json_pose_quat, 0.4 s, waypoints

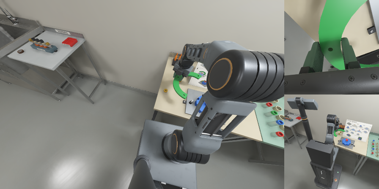R 472 31 138, 0 0 -100, -48 -88 -1, 38. Base. Head 12 60. Camera 5 180 638, 49 10 -87, 21 -98 0
{"arm": {"position": [0.472, 0.031, 0.138], "rotation": [0.003, -0.969, 0.246, -0.001], "gripper": 0.038}, "base": [0.000, 0.000, 0.000], "head": [0.210, 1.049]}

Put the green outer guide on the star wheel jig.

{"arm": {"position": [0.472, -0.077, 0.125], "rotation": [0.001, -0.856, 0.517, -0.002], "gripper": 0.028}, "base": [0.000, 0.000, 0.001]}
